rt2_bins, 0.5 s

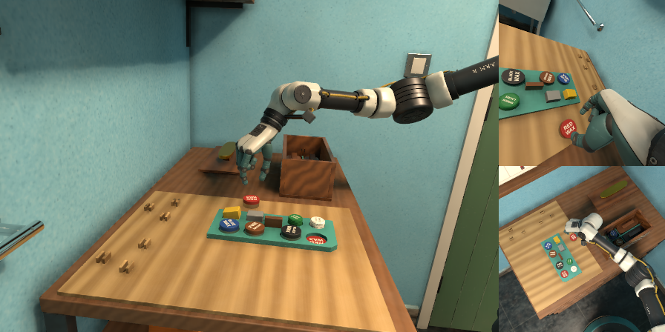R 466 -644 88, 1 -1 -100, 100 -1 1, 24, tips 15 20 124, 15 74 126, 6 44 74, -10 40 66, -21 39 59. Base. Camera 980 -19 395, -59 -74 -32, -79 61 5

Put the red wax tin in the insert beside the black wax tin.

0 128 124 118 130 129 128 191 128 128 128 128 128 128 128 128 128 128 128 128 128 128 128 128 128 128
